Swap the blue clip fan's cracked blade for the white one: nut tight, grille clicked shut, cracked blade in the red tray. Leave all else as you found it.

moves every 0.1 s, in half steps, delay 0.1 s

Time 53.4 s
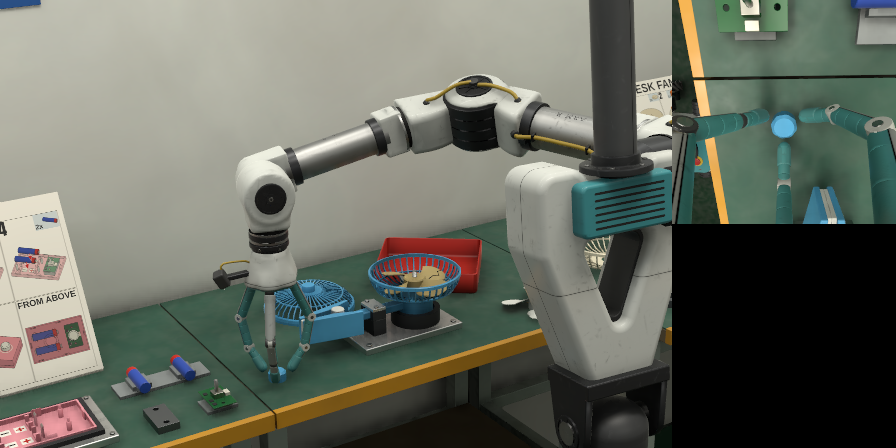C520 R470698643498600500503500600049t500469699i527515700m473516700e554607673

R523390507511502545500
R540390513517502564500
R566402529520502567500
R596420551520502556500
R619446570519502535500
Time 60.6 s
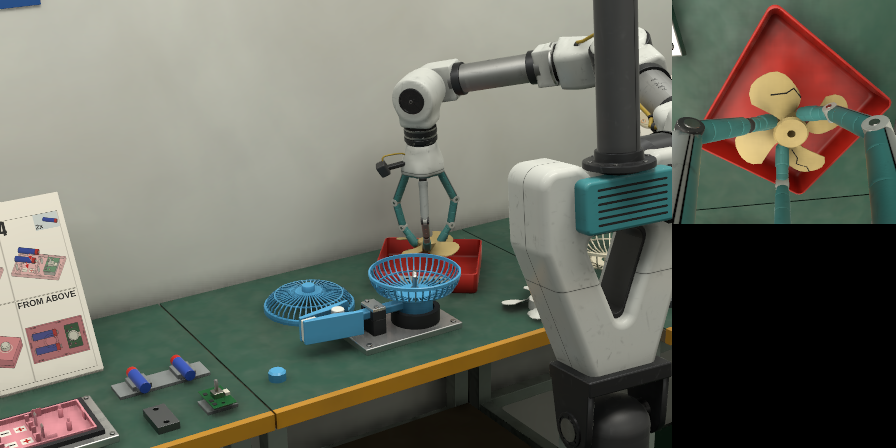C520 R537688741504600508508492599029t500486696i522509699m477511699e616599704

R500562500i481497495
R499560497
R500546496
R499530497
R499518497
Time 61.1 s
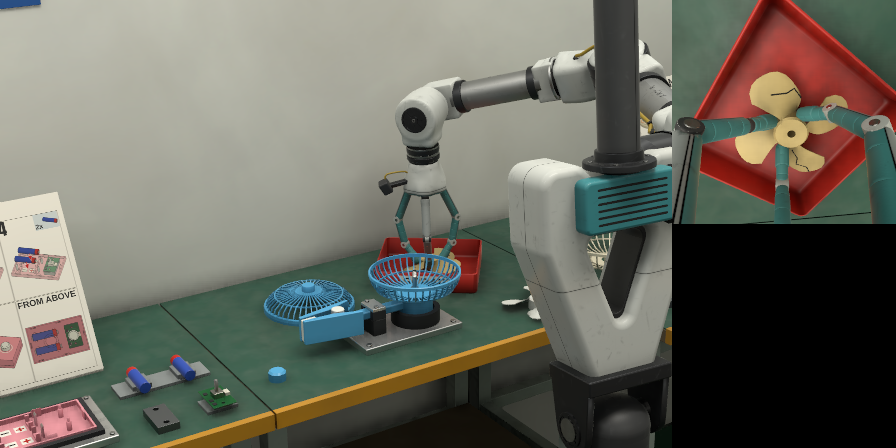C520 R537699741504600507508492599029t500486696i522509699m477511699e616605705

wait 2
R499498497t500502500i486497497m514496497
Rt500501500i495499499m505499499
Rt500499500i501500500m499500500
Ri501501500m499501500
Rt500498500i501501500m499501500
R501494498t500497500i502501500m499501500
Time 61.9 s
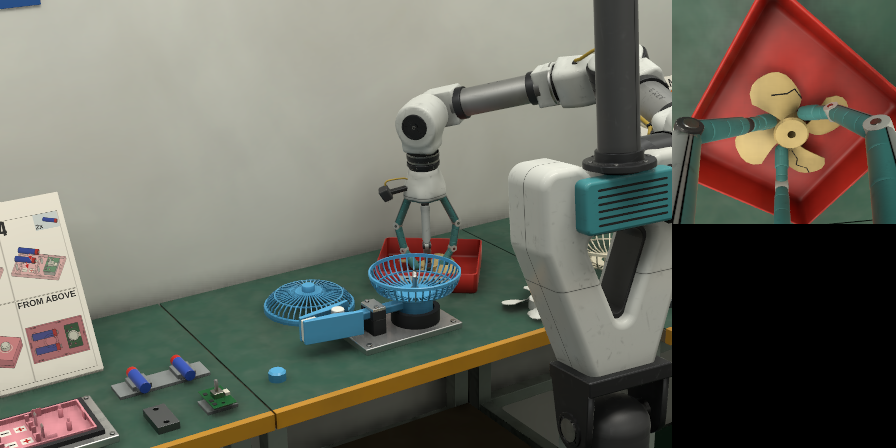C520 R537701741504600508508492599033t500484697i524510699m475512700e615606705

R501480498t500491501i504504500m496503500
R502462494502500501500t500488502i505505500m495505500e507476498
R513442483506506507500t500489502i503504500m498503500
R529432468514514514500i501502500
R554440447524524526500t500497501
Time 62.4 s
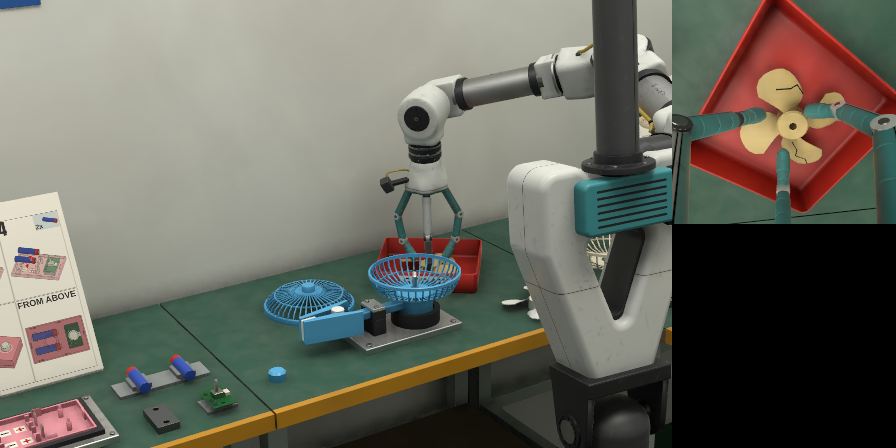C520 R540692739500599512513488598051t500470699i529515700m471516700e621599704

R571456428532530540500t500498501m501500500
R584474412534534547500i500501500
R596482397521544542500
R605488383503554533500e641490461
R611492379485562518500e610492462
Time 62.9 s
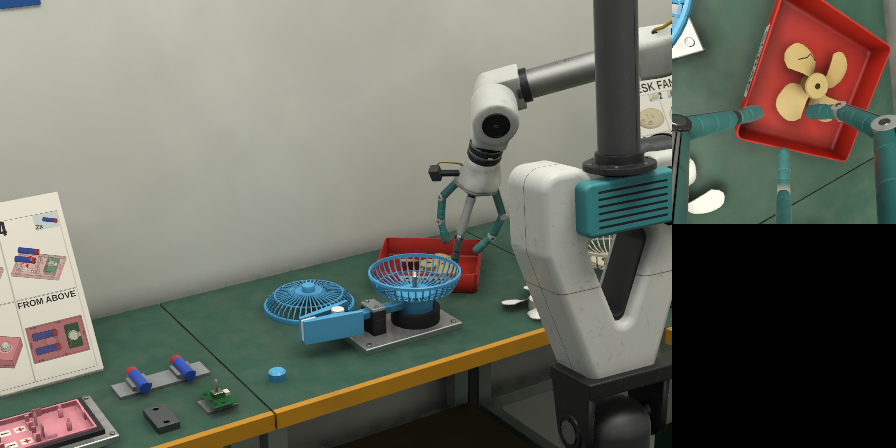C520 R557687722480593532546480587052t500468700i528516700m472516700e653591699

R611494381474564507500
R609496385472560500500
R603498391477552500500
R587498409487540501500
R565498428492528504500e561510467
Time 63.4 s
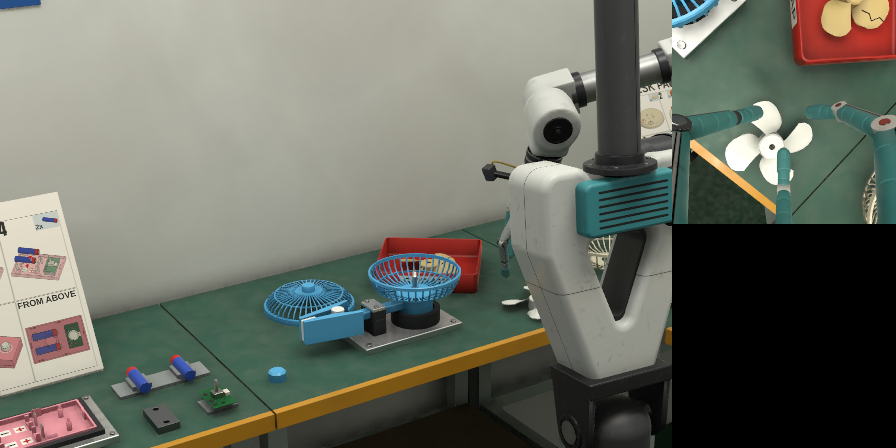C520 R579687699487596524575494566052t500468700i528516700m472516700e672592691

R537500458e538504478
R516498480e519504488
hold
hold
R498502499497500497500
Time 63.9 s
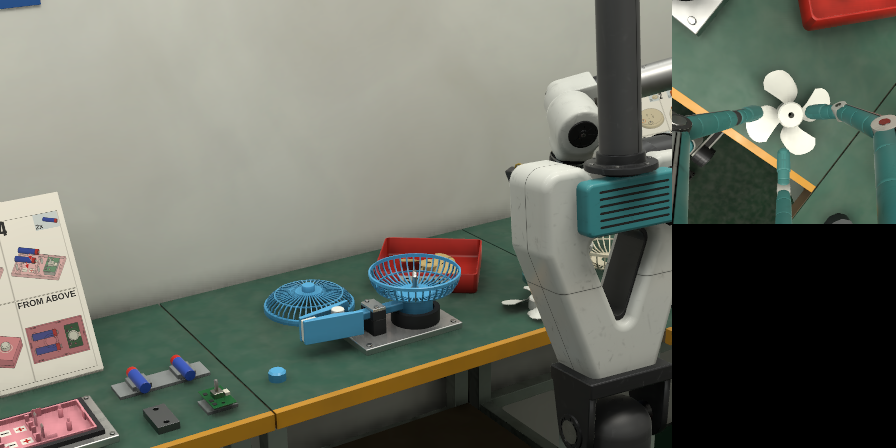C520 R582687696487596524578495562052t500468700i528516700m472516700e676593688

R489520513487502484500
R481542527474502473500
R476564530466502464500
R481572523466502466500
R488560508477500476500
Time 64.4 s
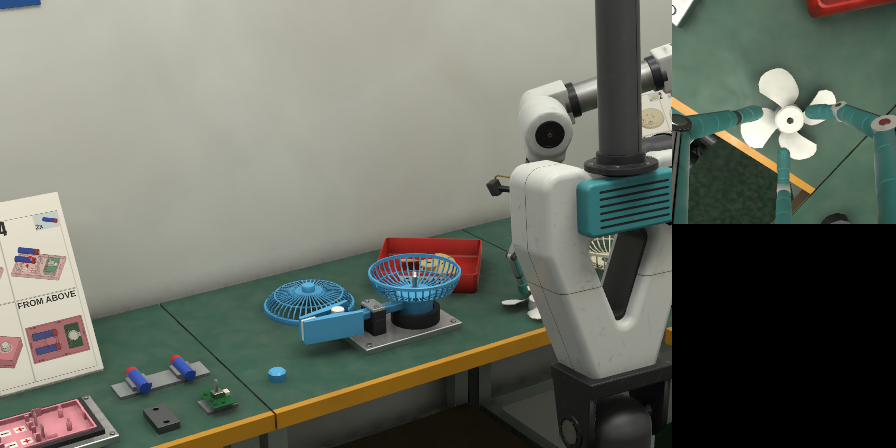C520 R581698699507600505578492562052t500468700i528516700m472516700e661594697

R495542502
R499522497
hold
hold
hold
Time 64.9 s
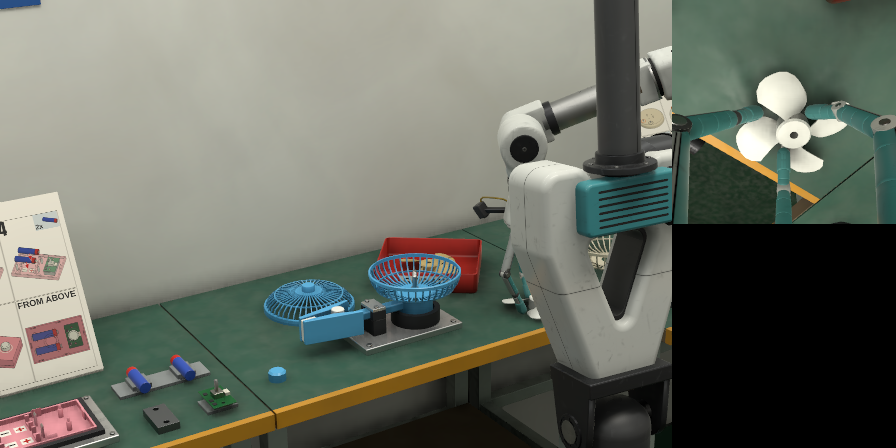C520 R581702699510600502577491563052t500468700i528516700m472516700e656597699

hold
Rt500506500i495497500m505497500
Rt500512500i490494500m510495500
Rt500513500i489494500m511494500
Rt500512500i500501500m501500500
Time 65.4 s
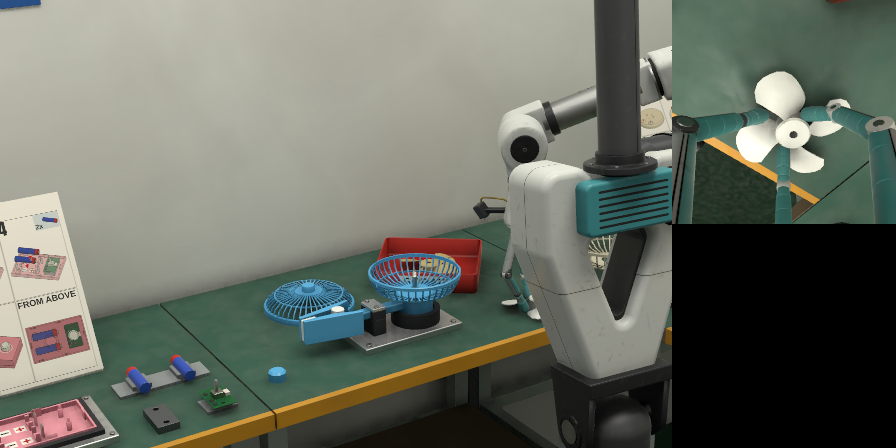C520 R581702699509600502577491563036t500479700i523512700m476512700e656597699

Rt500501499i494498498m506498498
Rt500502497i488494496m512494496
Rt500505496i482491494m518491494
Ri483492495
hold
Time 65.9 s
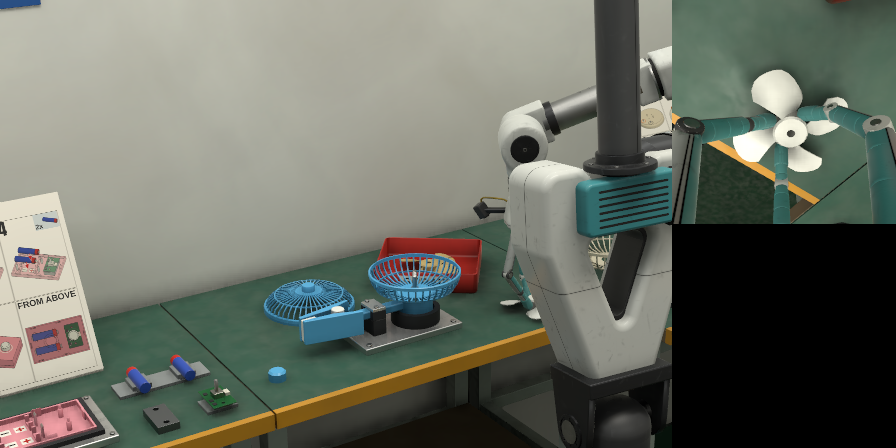C520 R581702699509600502577491563030t500485697i523510699m478509699e656597699

Rt500504499i483494495
Ri483495495
hold
Rm516495495
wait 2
R499480497i482495495e505488498
R499460497
R494430498
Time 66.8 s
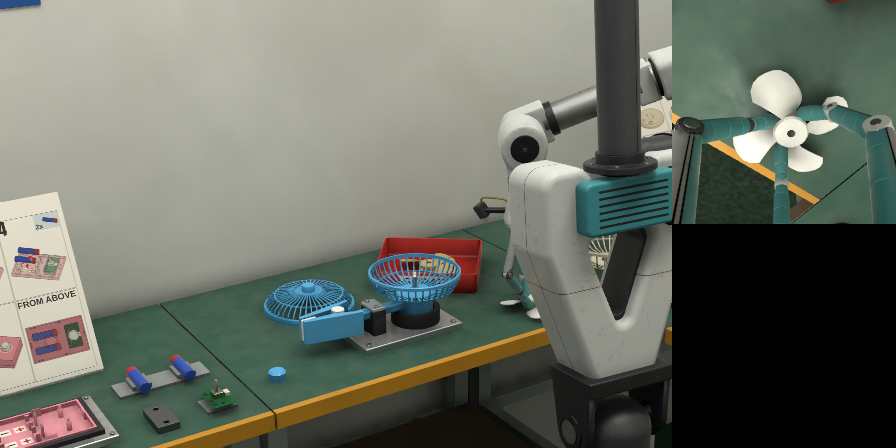C520 R580701699509600502577491563030t500485697i523510699m478509699e656595699

R487406495i482496495
R467382490
R442370483m517496496e465440491
R407382474e425438500
R380404468e389444506
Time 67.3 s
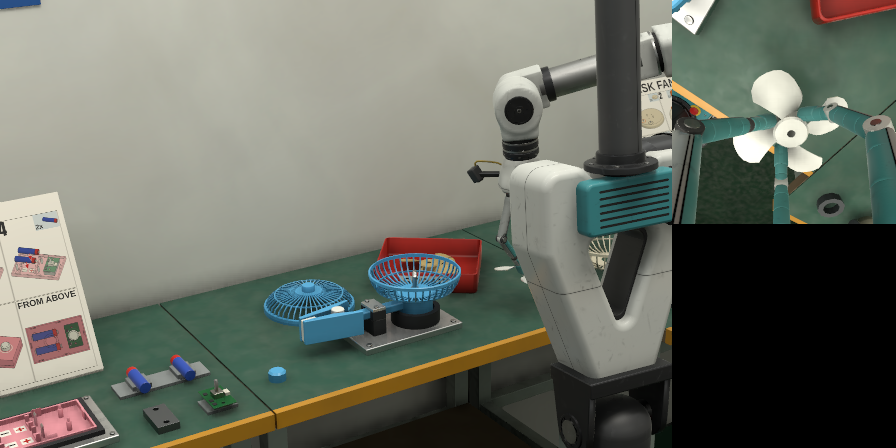C520 R573678698509600502577491563030t500485697i522510699m477509699e652585697

R359438460t500503499m517495495e366460510
R347464458e353478509
R343486456e349492505
R343498456m518496495e351500498
R359508460e366508493
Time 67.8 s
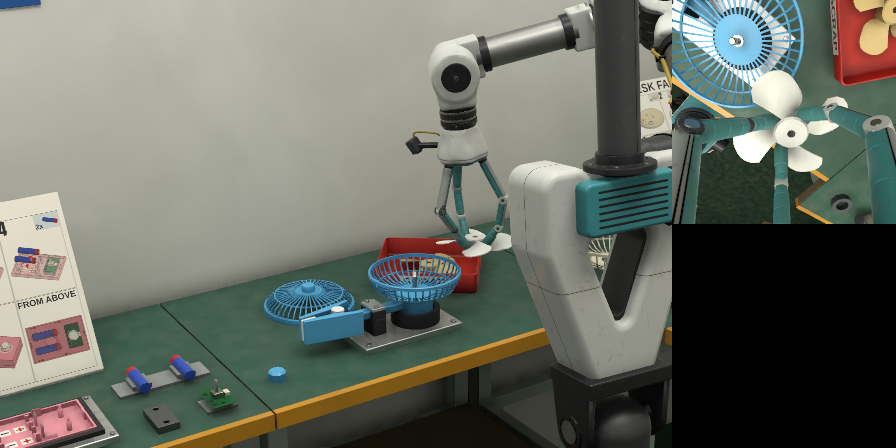C520 R545670691510599502577491563030t500485697i522510699m477509699e621579698

R382514467e386514490
R421520477e424516493
R456526486e458514497
R483520494e485510501
Re499510504
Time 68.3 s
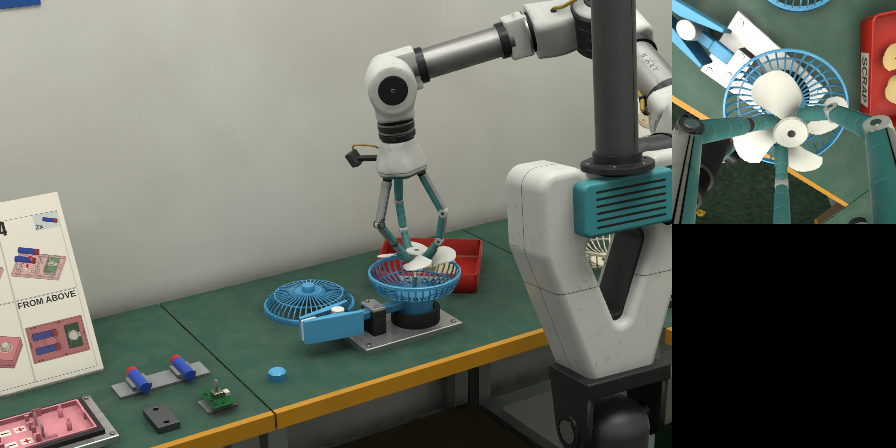C520 R526674686510599502577491563030t500485697i522510699m478510699e604581696

Ri482496495
hold
hold
hold
R499500497503500499500m518496495
R499504497505500498500
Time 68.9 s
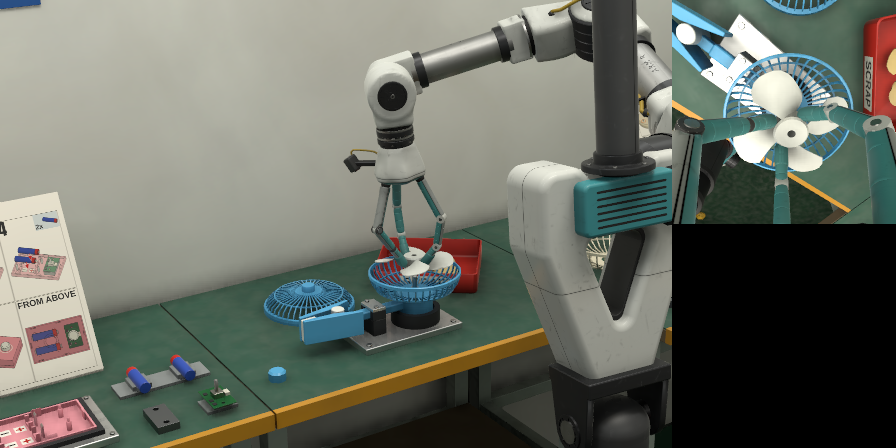C520 R526675686509600502577491563030t500485697i522510699m478510699e605582697

R497508497
R497510497
R499510497503500499500
R499512497
R500512496
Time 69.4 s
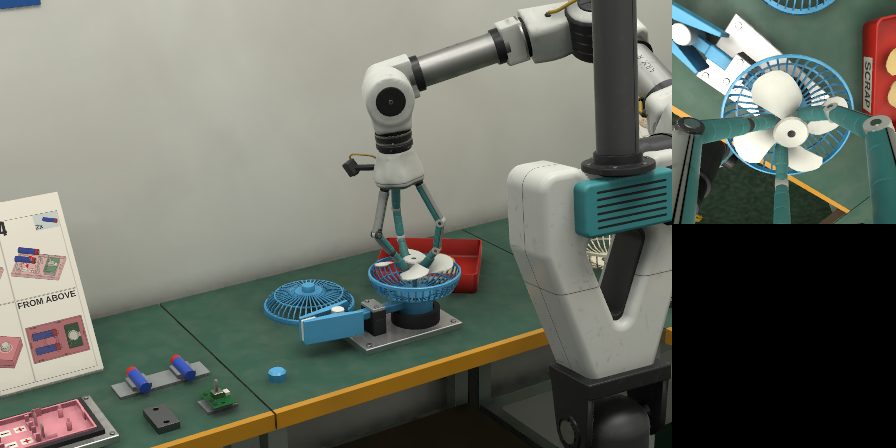C520 R526677686511599505577489563030t500485697i522510699m478510699e603582696

R500512496
R499512497
R499510497i481496495
R499510497t500502500
R499510497
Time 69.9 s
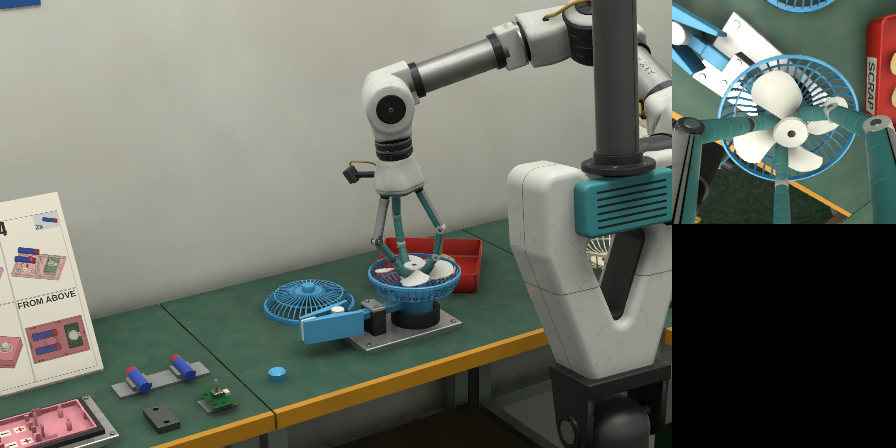C520 R526680686511599505577489563030t500485697i522510699m477510699e602583697

R499512497
R499512497m519497495
R499512497
R499512497m518497495
R499512497
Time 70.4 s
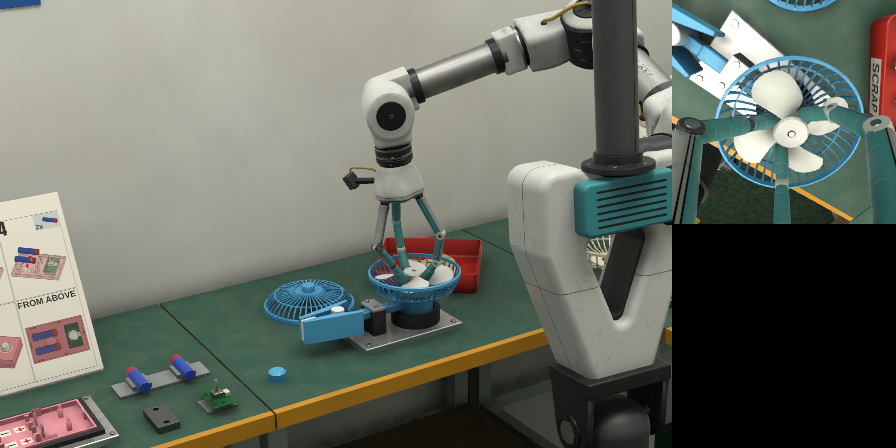C520 R526682686511599505577489563030t500485697i522510699m478510699e602585697

R499512497
R499510497
R499510497
hold
hold
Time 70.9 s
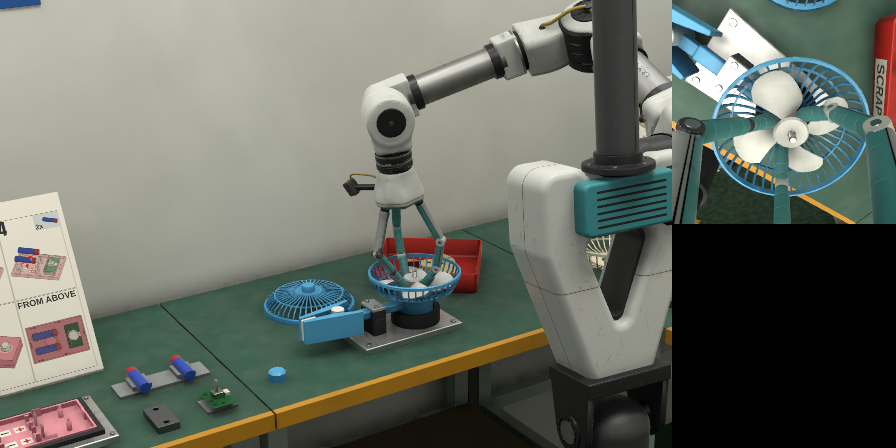C520 R525685686511599505577489563030t500485697i522510699m478510699e601586698

R499498497
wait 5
R501498498t500501500i490498498m509498498
R501496498t500501500i500500501m500500501
Rt500499500i501501500m499501500
Rt500498500i501501500m499501500
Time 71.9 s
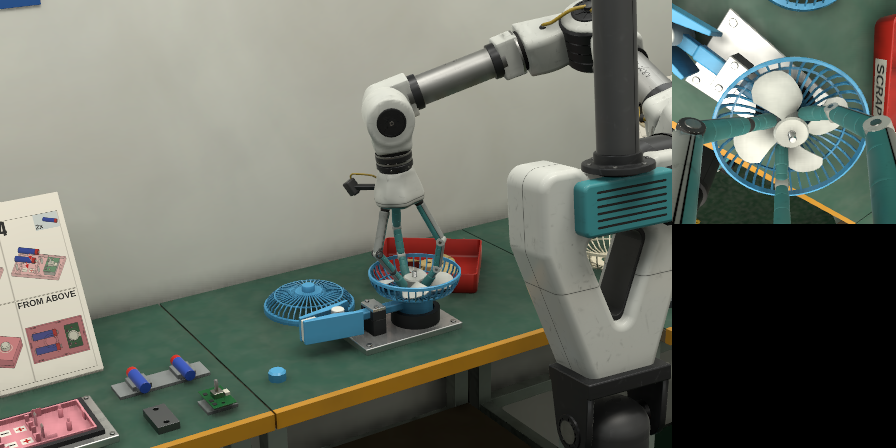C520 R526684686511599505577489563033t500484698i524511700m476511700e602586697

R499498497t500497500i501501499m499501499
R499496497t500497500i502501500m498501500
R499482497t500490501i504504500m496504500
R497464497t500490501m497504500
R492446488501498503500t500492501i500502500m500503500
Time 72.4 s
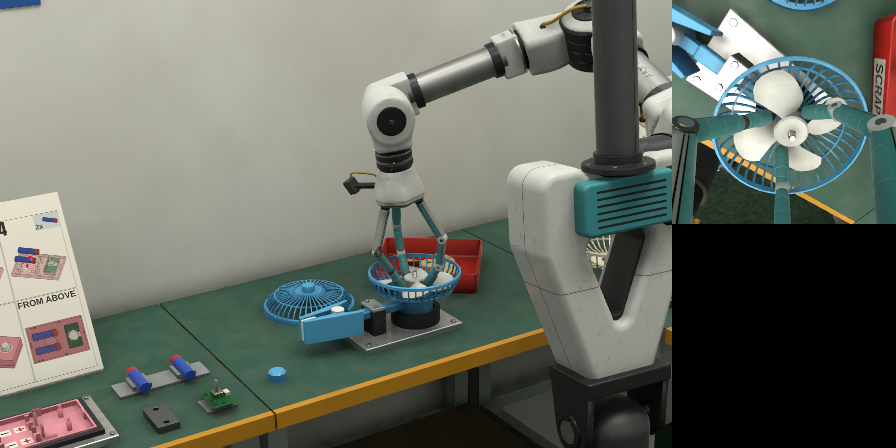C520 R525682686511599505577489563046t500474698i528515699m472515699e602585697

R483440477502492507500t500496501
R465452451511480523500
R448468427520468544500
R438484409530458562500
R435492401534450570500e529466492
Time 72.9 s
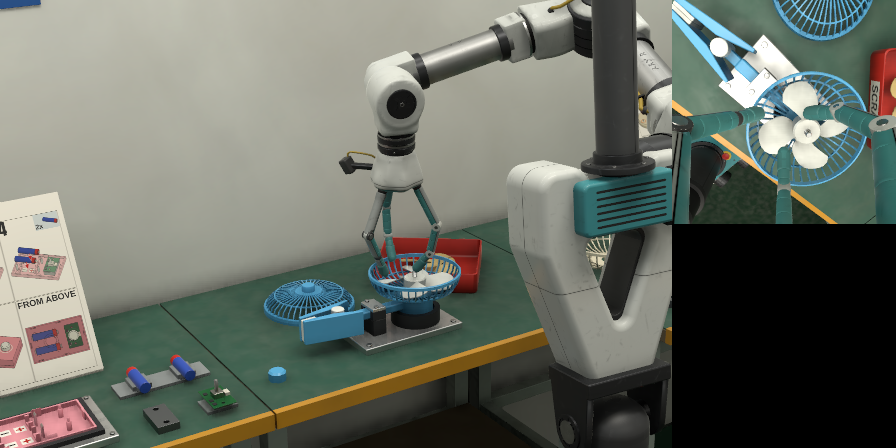C520 R515674675484597517566498575048t500470699i526515699m473516699e605578695

R425496393527442559500e498476489
R413498389519436541500e464492487
R404504385514434525500
R401510388514436514500
R406518392514442509500
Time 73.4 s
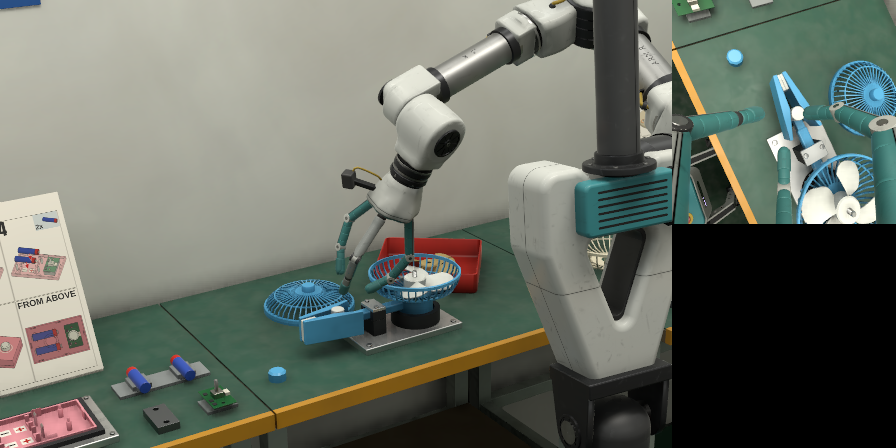C520 R495674653453587514527499596048t500470699i526515699m473516699e597576692

R413526401515452506500
R434536424514464503500e418522469
R456540447512476502500e439514475
R478530473508486501500
R492516488
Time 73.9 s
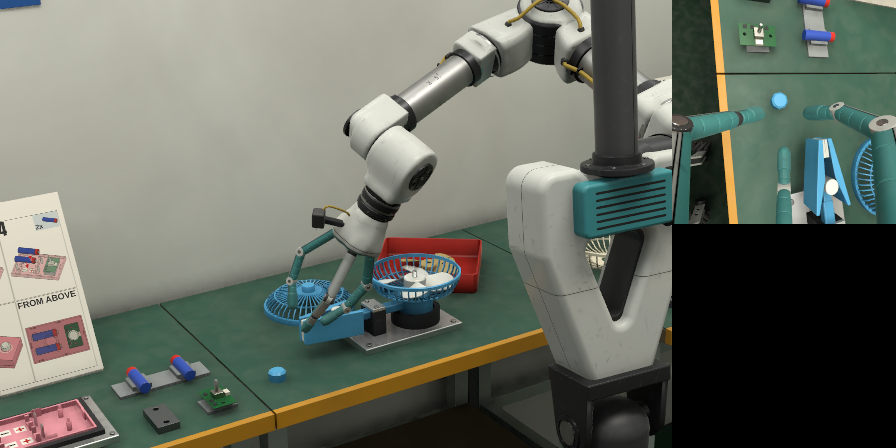C520 R483680641449585511506491599048t500470699i526515699m473516699e580579686

hold
hold
hold
R478510502497500490500t500502500i498499500m502499500
R455520507495500479500t500503499i496498499m504498499
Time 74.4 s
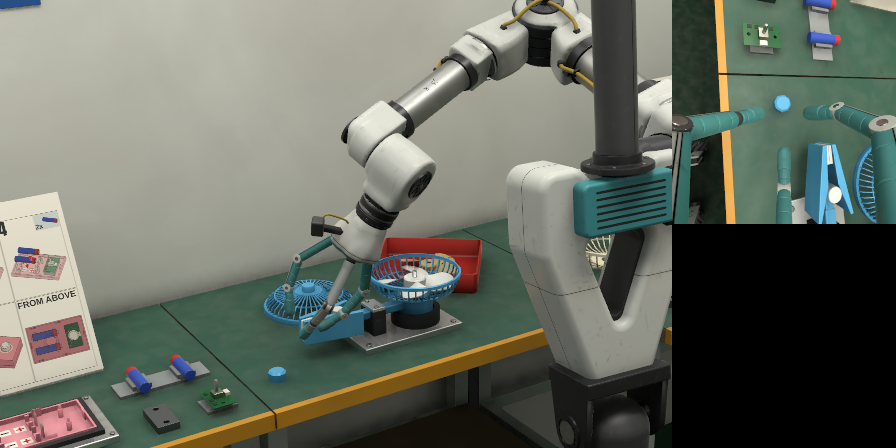C520 R483681640449585511505491599047t500470699i526515699m474515699e579580685

R434536512492502459500t500508498i490495498m509495498
R425546513488500440500t500500501i500501500m500500501
R431560508485500430500t500497501i503502501
R443570504485498430500t500496501m496502501
R463570501489498449500
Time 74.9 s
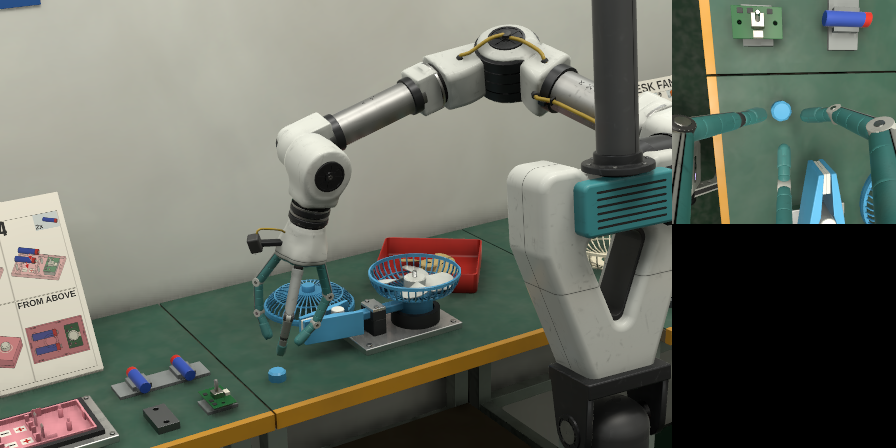C520 R472693643486599503503497600043t500472699i524514699m476514700e560597677

R479562499494500470500
R492546499498500489500
R500532500
hold
R502506501
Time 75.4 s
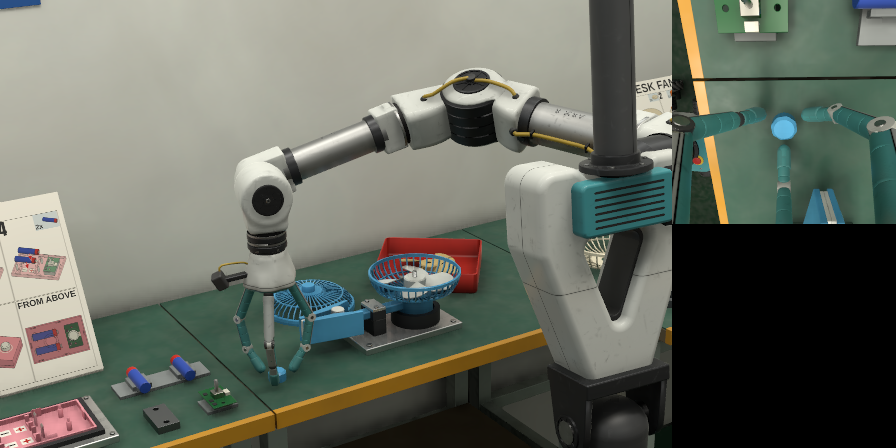C520 R470703643500600500502500600044t500471699i524514699m475514699e552607671

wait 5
R503498499
hold
hold
R503496499
hold
